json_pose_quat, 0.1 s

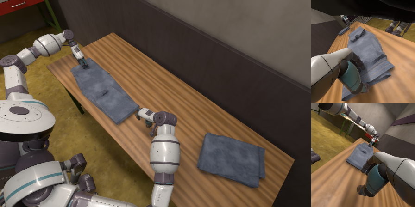R 664 -68 130, -4 18 -98, -23 96 18, 50, tips 21 23 153, 29 93 154, 6 93 154. L 510 742 23, 2 -5 -100, -23 97 -5, 52, tips 21 -17 153, 30 -90 155, 6 -90 155. Base. Camera 425 -530 1102, 32 46 -83, 85 -53 3
{"right": {"position": [0.664, -0.068, 0.130], "rotation": [0.008, 0.116, -0.989, -0.092], "gripper": 0.050, "thumb": [0.021, 0.023, 0.153], "index": [0.029, 0.093, 0.154], "middle": [0.006, 0.093, 0.154]}, "left": {"position": [0.510, 0.742, 0.023], "rotation": [0.007, -0.117, 0.993, -0.026], "gripper": 0.052, "thumb": [0.021, -0.017, 0.153], "index": [0.030, -0.090, 0.155], "middle": [0.006, -0.090, 0.155]}, "base": [0.000, 0.000, 0.000]}

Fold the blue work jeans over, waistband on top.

{"right": {"position": [0.664, -0.067, 0.129], "rotation": [0.008, 0.116, -0.989, -0.091], "thumb": [0.021, 0.022, 0.153]}, "left": {"position": [0.510, 0.739, 0.018], "rotation": [0.007, -0.118, 0.993, -0.028], "gripper": 0.033, "thumb": [0.021, -0.023, 0.153], "index": [0.030, -0.085, 0.155], "middle": [0.006, -0.085, 0.155]}}
